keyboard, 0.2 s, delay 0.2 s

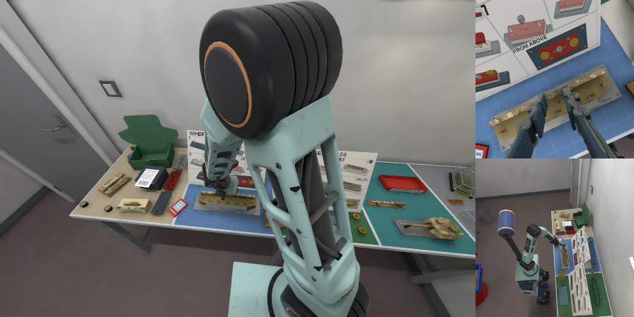R -33 615 399, 12 91 40, 96 0 -28, 29. Base. Head 6 46. Camera 746, 0 72 70, 100 0 0

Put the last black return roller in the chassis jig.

> d55 r2 s4 e11
